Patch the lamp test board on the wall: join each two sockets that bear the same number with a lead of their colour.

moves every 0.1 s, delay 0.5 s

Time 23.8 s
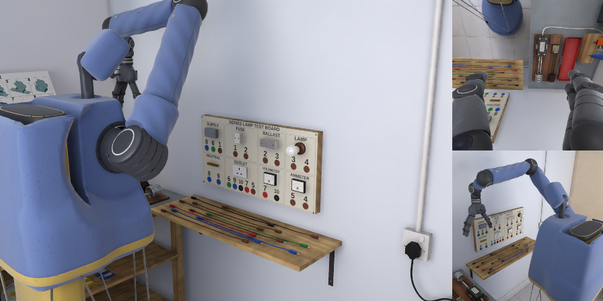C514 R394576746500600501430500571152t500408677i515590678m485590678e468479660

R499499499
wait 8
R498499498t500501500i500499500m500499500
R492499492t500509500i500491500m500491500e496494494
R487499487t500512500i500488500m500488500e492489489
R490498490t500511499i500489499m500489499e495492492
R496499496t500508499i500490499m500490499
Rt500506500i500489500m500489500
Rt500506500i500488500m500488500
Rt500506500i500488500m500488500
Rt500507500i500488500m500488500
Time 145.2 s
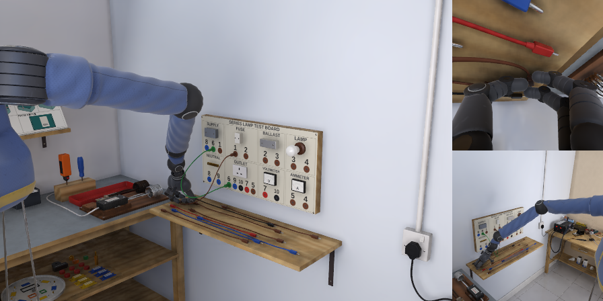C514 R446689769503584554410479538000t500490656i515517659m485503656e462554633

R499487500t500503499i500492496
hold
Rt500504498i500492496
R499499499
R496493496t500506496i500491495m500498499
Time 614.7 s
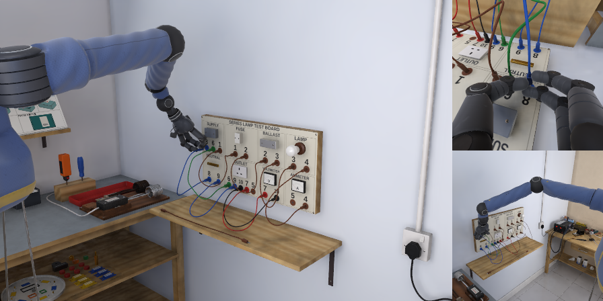C514 R469624763554581524433524570000t500490660i515515661m485501658e447508646

R502498503e497512504
R502497502
Ri500489494
Rt500511493i500487493m500496497
Rt500512491i500486492m500494496
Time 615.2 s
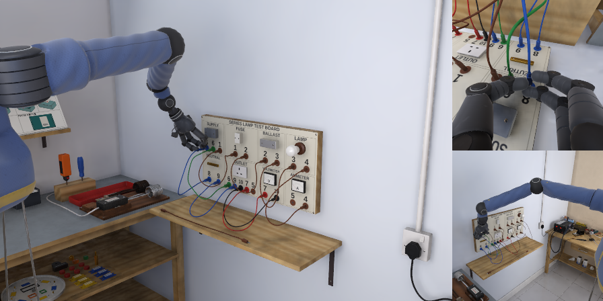C514 R470624764554581524433524570000t500490660i515515661m485501658e448510647

Rt500514490i500484491m500493495
Rt500516489i500483490m500492494
Rt500517488i500481490m500491494
R499498500t500514490i500484491m500493495
R501498501t500510493i500486493m500496498
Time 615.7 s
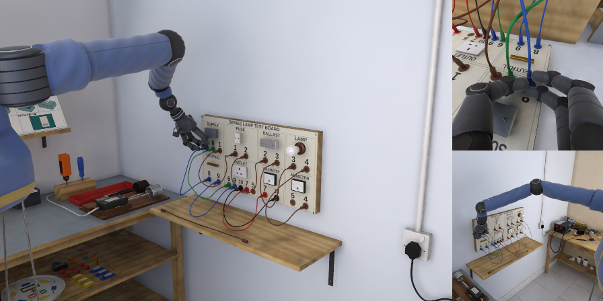C514 R471624765554581524433524570000t500490659i515516661m485501658e448512647

R504498503t500511492i500486492m500496497
R505498504t500513491i500484491m500494496
R505498504t500515489i500482490m500492494
R504499503t500517487i500481489m500491493
R503499502t500519486i500479488m500489493
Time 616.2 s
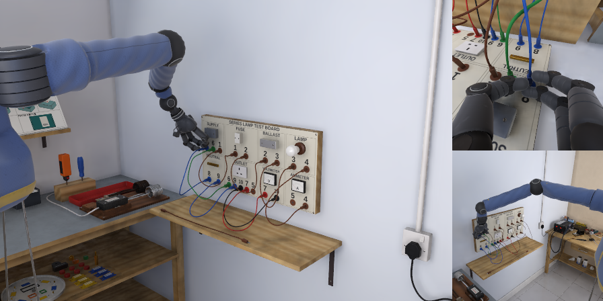C514 R471624766554581524433524570000t500491659i515516662m485500658e448512647

Rt500520484i500478487m500489492
hold
hold
hold
hold
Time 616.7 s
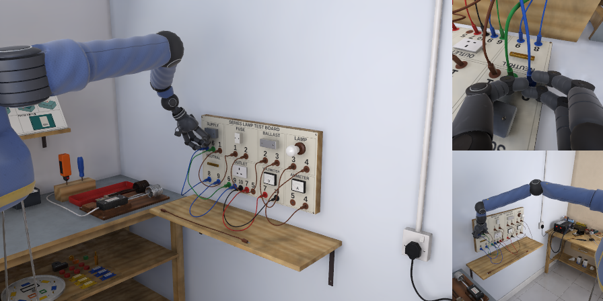C514 R473623767554581524433524570000t500490659i515516661m485500658e447513647

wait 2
R501498500t500516489i500483491m500492495
R499498498501501500500t500506496i500494497m500497498
R497500496504503495500t500499500i500501500m500501500
R496501494508506491500t500498500i500502500m500502500
R495501494510507489500t500496500i500503501m500503500
R495501495510506488500t500495500i500504500m500504500
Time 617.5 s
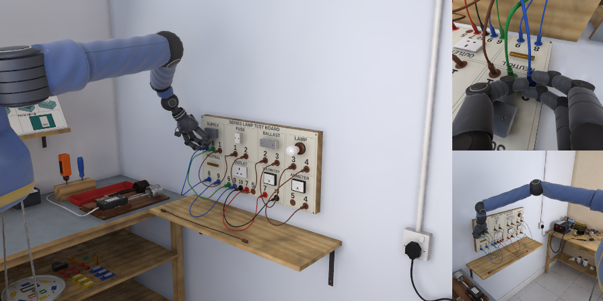C514 R473623767554581524433524570000t500490659i515516661m485500658e447513647

R496502496510506488500t500492500i500508499m500515501
R498502497510507488500i500504499m500514502
R498502498510507488500i500499499
R498502498510506488500t500499499i500495499m500505501
R498500498506504492500i500495500
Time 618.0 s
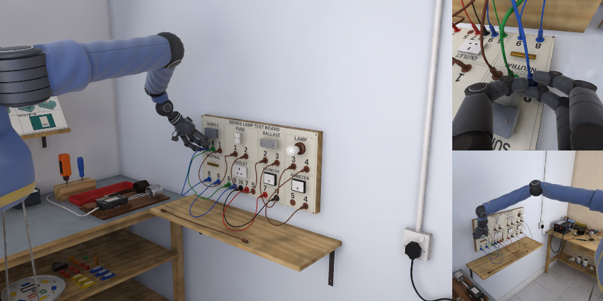C514 R472624766564572528441523577000t500488659i515518661m485502658e446514648

R498499498i500497500e489508507
hold
hold
hold
hold
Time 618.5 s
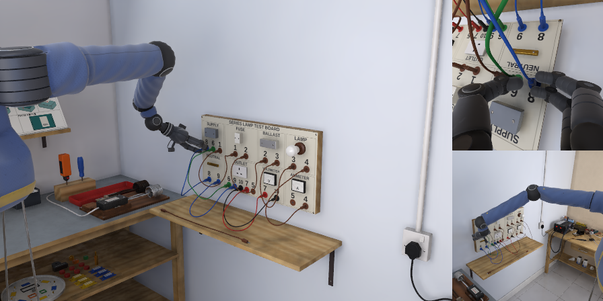C514 R472625765581550531455518588016t500481659i515521660m485517660e438522653

R498498500
R498498500
R498498500
hold
hold
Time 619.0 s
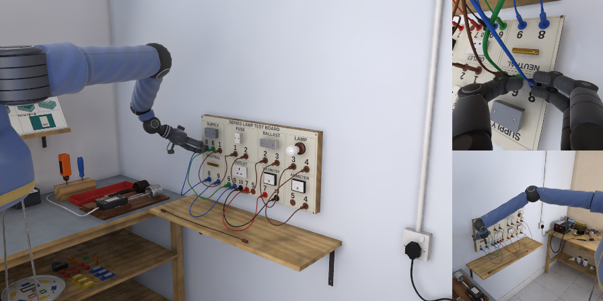C514 R472626764582548531457518588015t500481658i515519660m485518660e435522654

hold
Rt500504500i500495500m500495500
R499498498500499500500
Rt500504500i500495500m500495500
Rt500504500i500500499m500495500
Ri500500499m500495500
Rt500503500m500495500
Rt500504500
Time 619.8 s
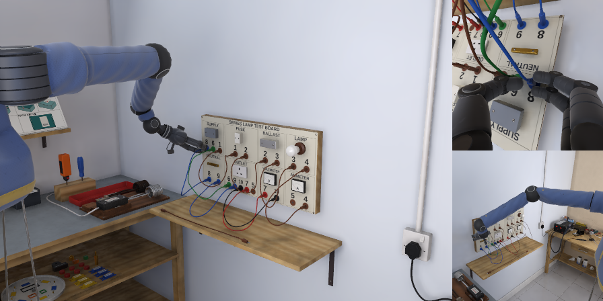C514 R472626765582548531457518588015t500481658i515518660m485517660e435523654

Rt500499500m500500499
R498498499t500504496i500494497m500496497
Rt500511492i500488494m500491494
R501497500t500516489i500485491m500487492
R503497502t500513491i500487493m500490494
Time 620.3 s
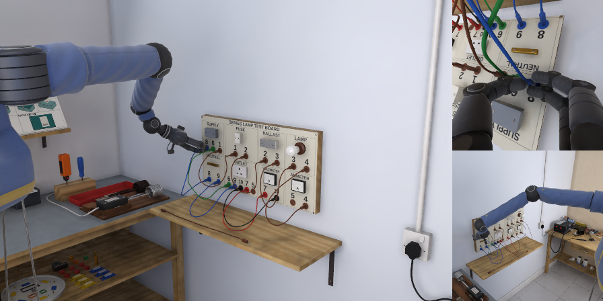C514 R472626765582548531456518588003t500487658i515516660m485509660e436522654

R504497504t500516490i500485493m500490495
R506497505t500516490i500485493m500491495
R508497507i500485493m500491495
R509497508
R508496507
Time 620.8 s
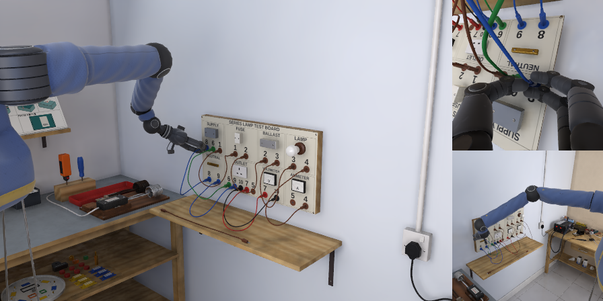C514 R472626765582548531456518588000t500491656i515513659m485503657e436522654

R507495505
hold
hold
hold
R502496502t500509495i500492497m500496497
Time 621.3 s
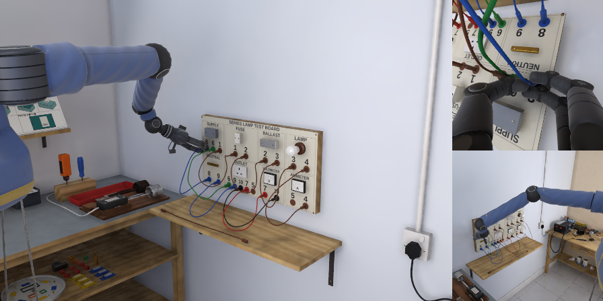C514 R474626766582548531456518588000t500491655i515512657m485500656e436523654

R498497499t500500501i500499500m500499500
R497497499t500498500i500501500m500501500
R496495499t500497500i500502500m500502500
R492491499t500497500i500503500m500504500
R487487498t500495501i500507500m500511501
R482482499t500494501i500508500m500514502
R478477498t500495502i500505501m500512503
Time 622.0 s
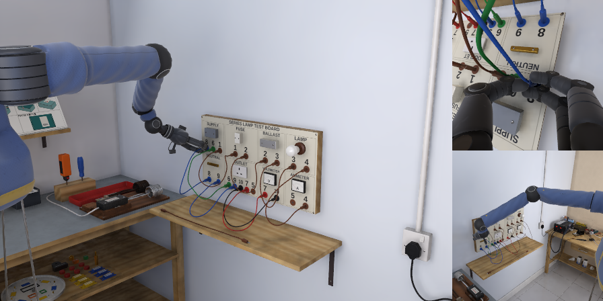C514 R473626766582548531456518588000t500490656i515513658m485501656e436523654

R474473491i500500502e492485503
R473469483500501500500t500498501i500497501e494479502
R474474471501503501500m500502501e491469501
R479481460502506502500e481457503
R487488452503510502500e476457503
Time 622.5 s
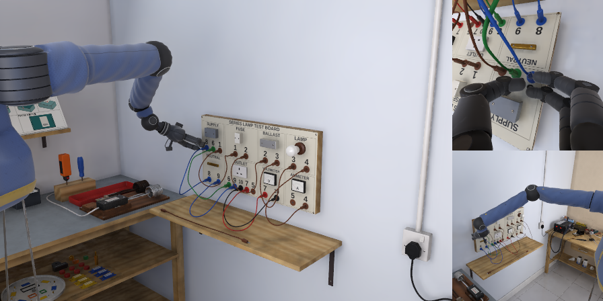C514 R469621766582548532456518588009t500484657i515520658m485511657e435520654

R496490449504513503500e481462500
R503494448504514505500e492470496
R508496449504515506500e500475493
R512499449504516506500e506483492
R513503451505516505500e512488490
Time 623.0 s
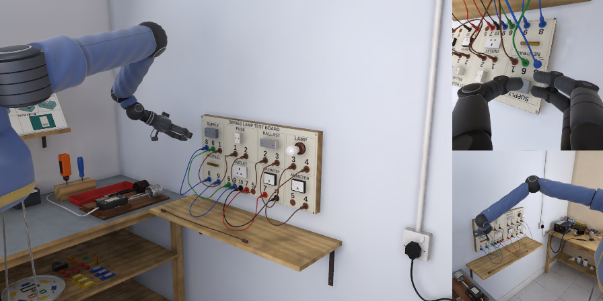C514 R456609753582549530458515590015t500481658i515519660m485518660e431502654

R514509452505515505500e518495489
R516512453505515506500e523500488
R518516454505516506500e528506487
R519518456505516506500e531510486
R520520458505515505500e532512485
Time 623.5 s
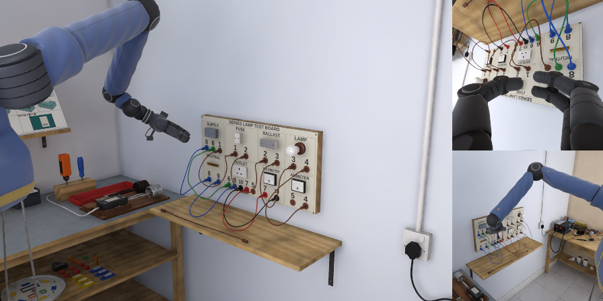C514 R458607725583554515480503598015t500481658i515519659m485518660e428483650

R521522459505515505500e534514483
R522523461505515506500e536517481
R525523464506515506500e537517478
R526524468506515506500e536518477
R527526470506516506500e535519476
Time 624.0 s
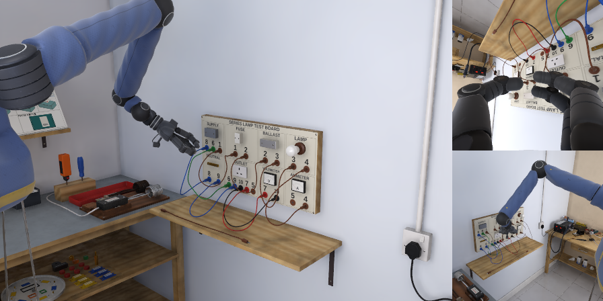C514 R468615700578562499508492599015t500481658i515519659m485518660e442481643

R527527473506516506500
R526529475506515506500
R526531477506515505500
R527534478506514505500e536537469
R526535479506511505500e535542468
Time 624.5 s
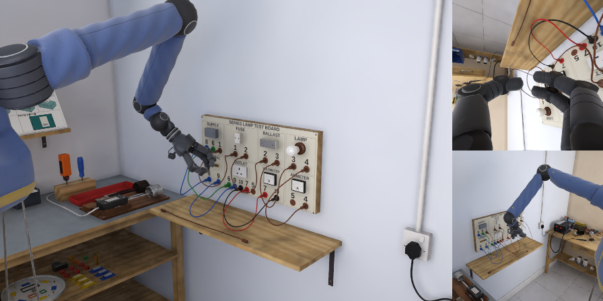C514 R482629680569571485536484592015t500481658i515519659m485518660e461488631

R526537479505509503500e531544468
R524537483503506502500e522542476
R522536486502504501500
R517531491502502501500e511535486
R513523494e509529489
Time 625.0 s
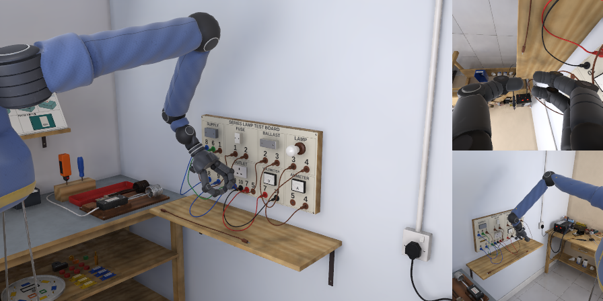C514 R498647667555580475563480575015t500481658i515519659m485518660e479502617

R507512495
R501502499
hold
hold
R498512501e500521499
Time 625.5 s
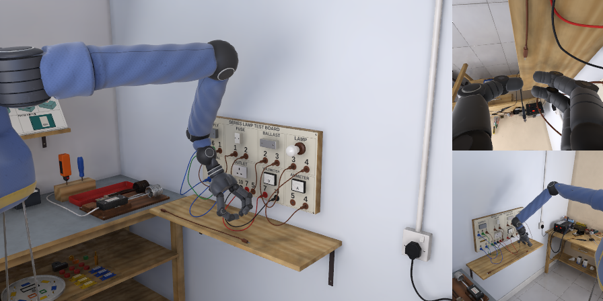C514 R511668659548584473572480566015t500481658i515519659m485518660e491522605

R499526502500499500500e498533501
R500532502500498500500
R499529503e495531504
R498523501e498530498
R499514499e499521497
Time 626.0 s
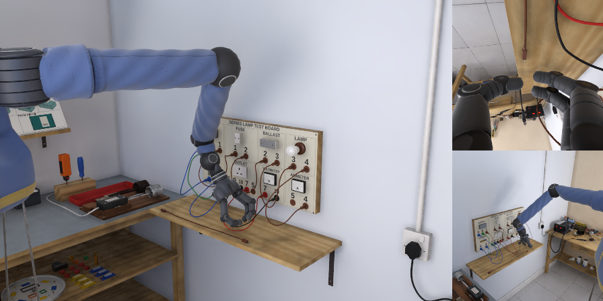C514 R513672658548584474572479566015t500481658i515519659m485518660e492525604

R499507499
R498505499
hold
R498500499500499500500i500500501
hold
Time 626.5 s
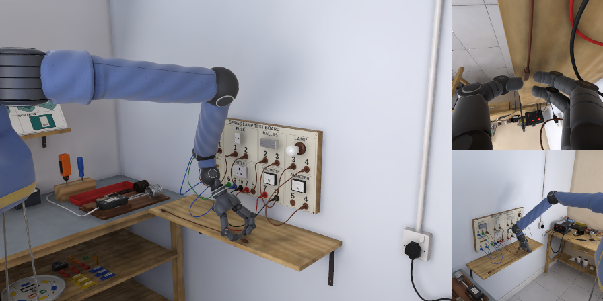C514 R513687659548584474571480567015t500481658i515519659m485518660e490541604

hold
Rt500505500i500496501m500495500
hold
Ri500496501m500495500
Rt500503500i500495500m500495500
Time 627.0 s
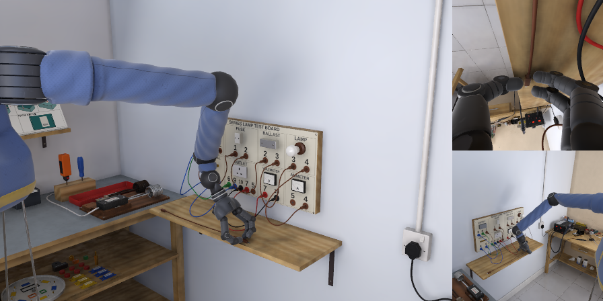C514 R514690659548584475571479567015t500481658i515518659m485518660e490543604

Rt500503500i500495500m500495500
Rm500495500
Rt500503500i500496500m500495500
Rt500499500i500500501m500495500
Rm500495500
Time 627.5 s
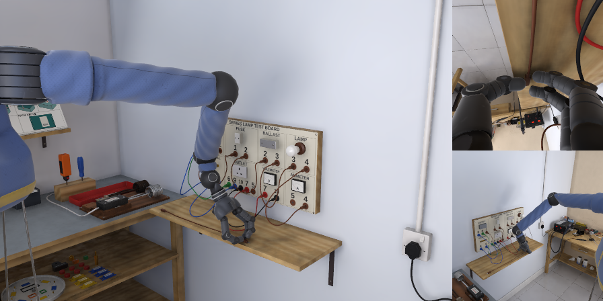C514 R514690659549584475571479568007t500485658i515517660m485513660e490543604

Rt500502499i500498500m500499499
Rt500508496i500494498m500496497
Rt500512493i500490496m500493495
Rt500512493i500489495m500492495
Ri500488495
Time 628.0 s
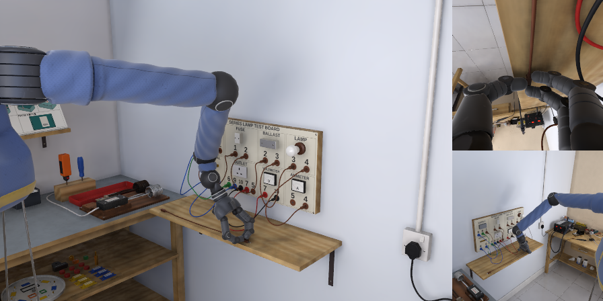C514 R514690659548584475571479568001t500487658i515516659m485505660e490543604

R498498499
R499493499
R499485499i500487495
R498476500t500509495i500489496m500497498
R498477499t500505497i500492498m500499500
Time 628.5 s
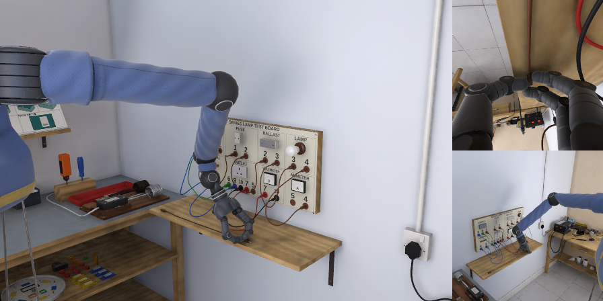C514 R514690659548584475571479568000t500490658i515516659m485501658e490543604

R499488499i500493497
Rm500499499
Ri500493497m500498499
hold
hold
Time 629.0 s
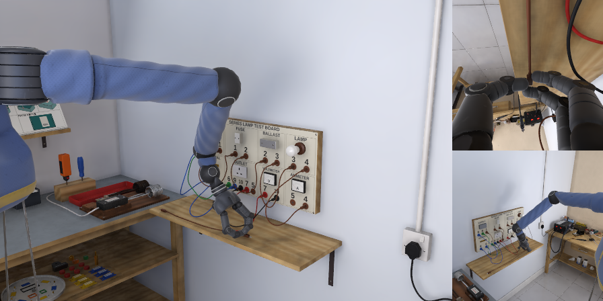C514 R513683660548584475570479568000t500490658i515516661m485501658e492540602

hold
R499498498
hold
R499498499
hold
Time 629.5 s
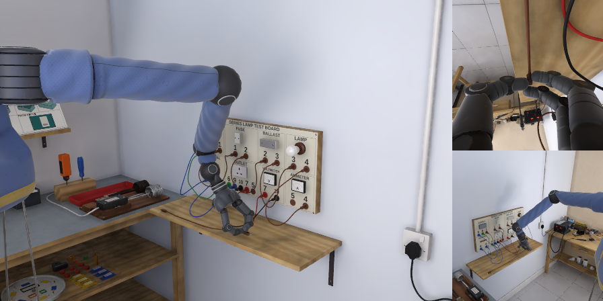C514 R514682659548584475571480568000t500490658i515516661m485502659e492539602

hold
R504487500498494500500t500508496i500491496m500496498e501492500
R510477500496487499500t500508495i500491495e504484496
R511477501495484499500t500509494i500490495m500496497e504485495
R510483501495483500500t500508494e504489494
R509488502495483500500t500508495e503493495
R508491502495483499500t500510494i500489494m500495497e502495496
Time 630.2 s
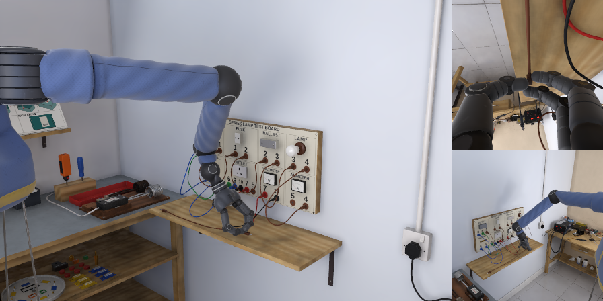C514 R514681659549584475570480569000t500490659i515516661m485502659e492539601

R506492502495483499500
R506492502495484500500t500509494e506499489
R506494501495484500500t500511493i500488494m500495497e509506483
R506495502495483499500t500513492i500486493m500493496e509505484
R506497502495483499500t500514491i500485492m500492495e508506484
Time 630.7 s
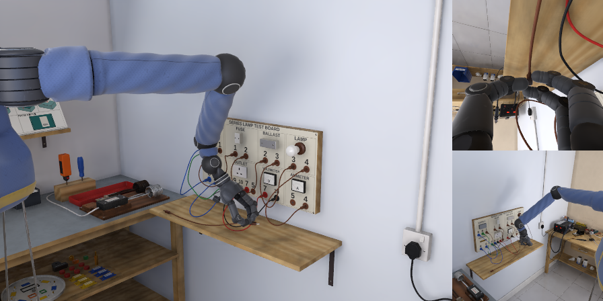C514 R520673660555581483548486587000t500490659i515516661m485501658e495530598

R506497502495483499500t500516489i500483491m500491494e509509480
R506498502496483500500t500517488i500482490m500490493e510509476
R506498502496483500500i500481489e510509475
R505498502495483500500t500517488m500490493e510511474
R505498502495483499500e509509476
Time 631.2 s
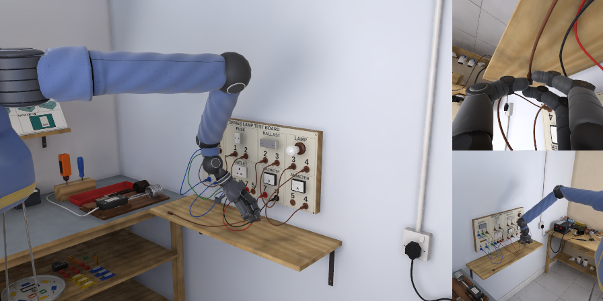C514 R525670662561579494514496599000t500490659i515516661m485501658e499528591

R506499502496483499500e507504479
R506500502496483500500e506501480
R508498503496483500500e506502478
R509499503495483500500e506505478
R511500503495483500500e506505478
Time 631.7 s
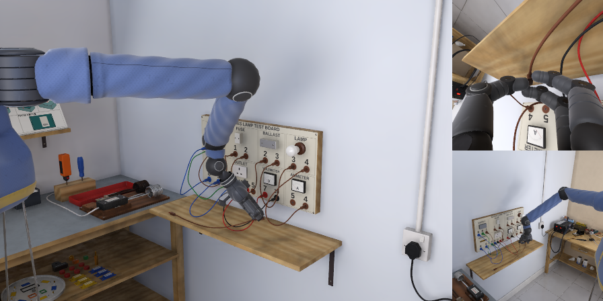C514 R529669664561579506482507598000t500491659i515516661m485500658e504532579

R514499505496483500500e505499482
R520500506496485500500e503501487
R525501510497487500500e502508489
R526502511e500510497
R524500510500498500500e499508503
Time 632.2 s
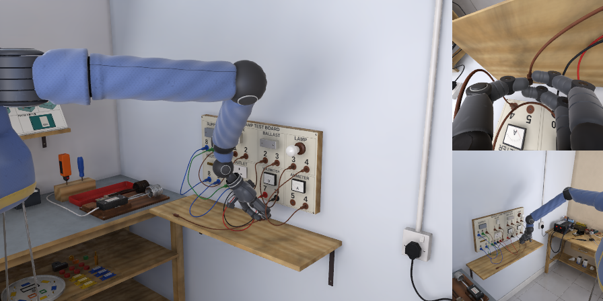C514 R534670666558579517452516586000t500491659i515516661m485500658e508533567

R513498506e498506505
Rt500516488i500482490m500491494e499503503
Rt500515490i500484492m500492495
Rt500511493i500486494m500495497
Rt500508495i500489495m500497498
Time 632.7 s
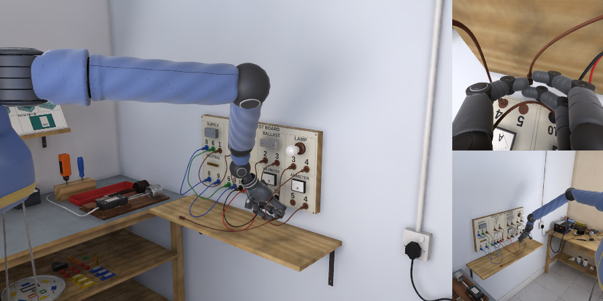C514 R546671672554581524435521573000t500491659i515516661m485500658e509535561

R499499500
hold
hold
R505488505500499499500
R512479511
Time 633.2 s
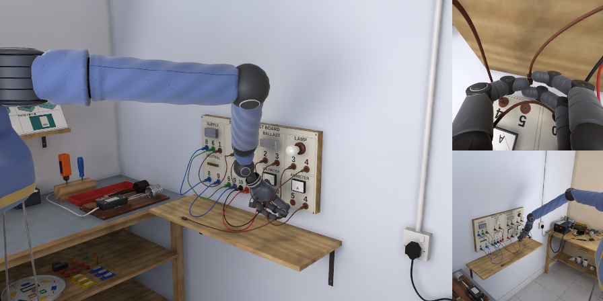C514 R549671673554580524435521573000t500491659i515516662m485500658e509535561

R515476513500499499500
R514478512500499498500
R510484509
R504493505
hold
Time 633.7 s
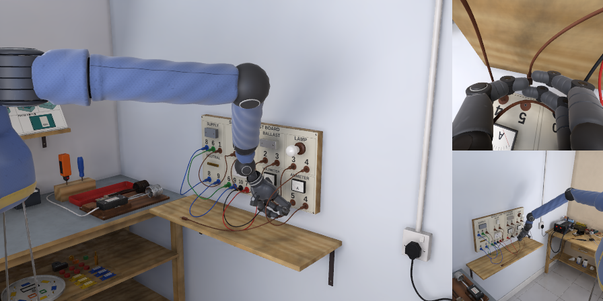C514 R551669675554580525435522572000t500490659i515516662m485501659e509535562

hold
hold
hold
hold
hold
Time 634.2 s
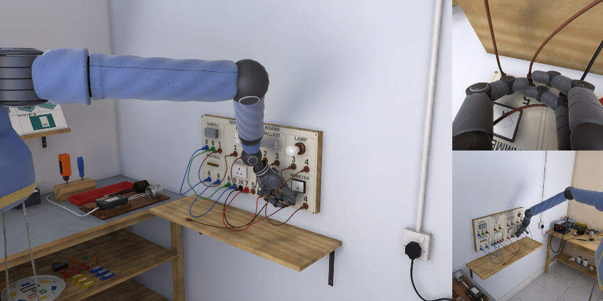C514 R557662680555579525434523572000t500490659i515516662m485501659e509532564

hold
R501498502
R504498504
R504498505e497501511
R502498504
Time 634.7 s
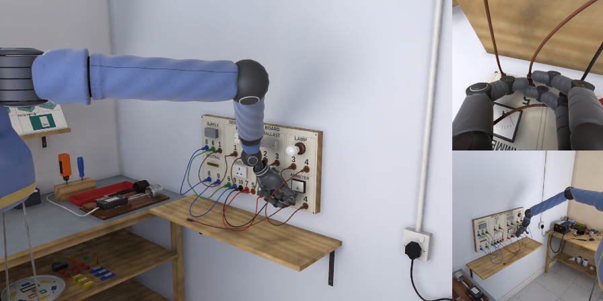C514 R557662680556579526434523572000t500490659i515516662m485501659e509533564

R502497503
R502498502t500510493i500488494m500495497
Rt500512492i500486493m500493496
R501498501t500514491i500485492m500492495
Rt500516489i500483491m500491494
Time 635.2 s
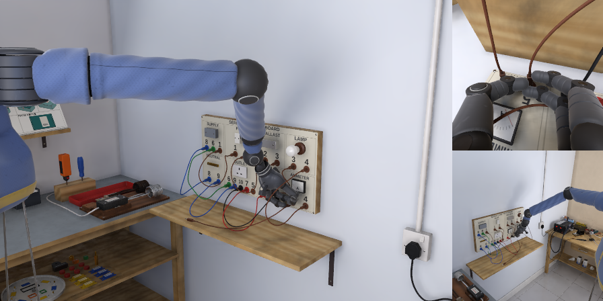C514 R558662682555579525434523572000t500490659i515516662m485501659e508532566

Rt500517488i500482490m500490493
R500498500t500518487i500481490m500490493
hold
R500498501t500520485i500479488m500489492
R502498503m500488492
R504498504
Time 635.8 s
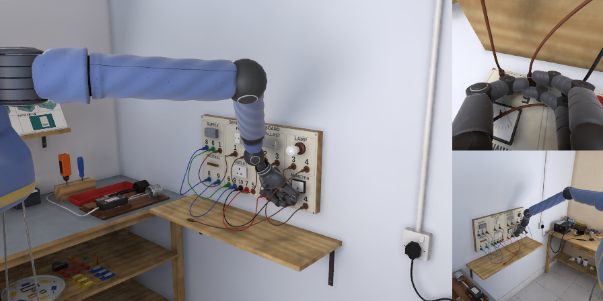C514 R559662683555579525434523572000t500491659i515516662m485500658e508532567

R504498505
R504498504
hold
hold
hold
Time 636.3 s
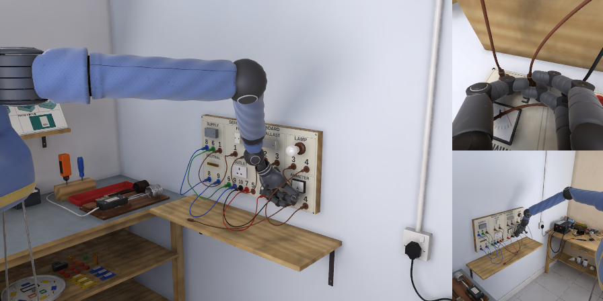C514 R559662683555579525434523572000t500491659i515516662m485499658e508533567

hold
R500498500t500519486i500479488m500490492
R498498499501500500500t500511491i500486492m500498496
R497499497506503499500t500498497i500496496m500511500
R497500495512506499500t500490500i500502498m500515501
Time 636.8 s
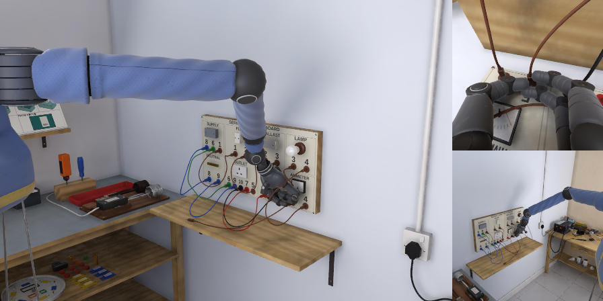C514 R560662684555579525434523572000t500491659i515516662m485499658e508533568

R496500494514507499500t500489501m500516503
R497500494514507499500i500504500
R497500495514507499500t500497500i500502500
R497500497515507499500e502507488
R498501497514507498500t500501500i500499500
R498500499514506498500m500501500
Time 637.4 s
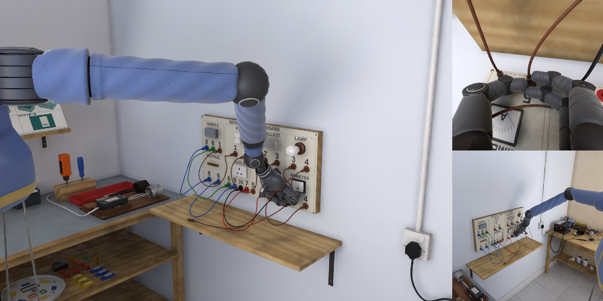C514 R560662683557576531439515578005t500485658i515516660m485510658e509534563

R499501498514506499500
R499501497514506499500
R499499498509504499500
hold
hold
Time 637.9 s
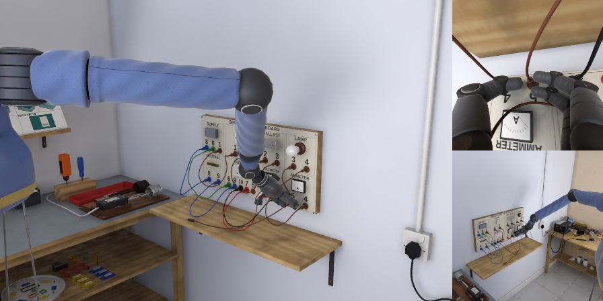C514 R559663682563566540449496586015t500480658i515519660m485517660e511538554

hold
hold
hold
R499498500
hold
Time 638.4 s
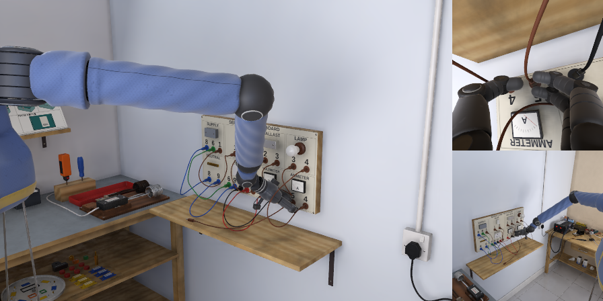C514 R559664681567558546457480588015t500481659i515518660m485518660e511541551

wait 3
Rt500505500i500496500m500495500
R498499499
Ri500496500m500495500
R499499499t500504500i500496500m500495500
Ri500496500m500494499
R500500498499500499500t500504500i500501500
R500500498t500504500i500501500m500494499
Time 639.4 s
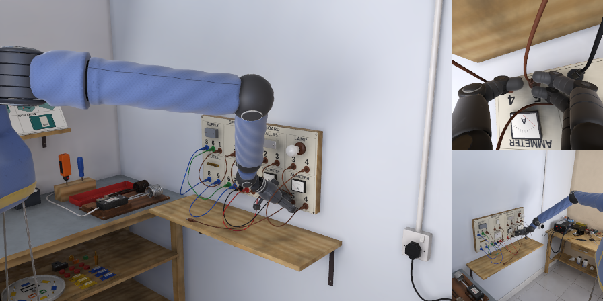C514 R559664681567558546457480588013t500482659i515517660m485517660e511541551

R500500498500500500500t500499500
Rm500494499
Rm500494499
R502499500m500495500
R503498503m500495500
